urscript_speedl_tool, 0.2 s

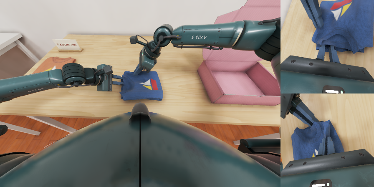R -21 333 365, -50 87 4, 2 -4 100, 4. L -95 357 331, 61 64 46, -1 59 -81, 15. Base. Head 0 55. Camera 1167, 0 82 57, 100 0 0

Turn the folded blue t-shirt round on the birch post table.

speedl(in_tool([-0.008, 0.005, 0.017, 0.00, 0.00, 0.00]), a=5) # right
rq_move(252) # right
speedl(in_tool([-0.003, -0.013, -0.004, 0.00, 0.00, 0.00]), a=5) # left
rq_move(221) # left
set_base([0.000, 0.000, 0.00])
set_head([0.00, 0.00])
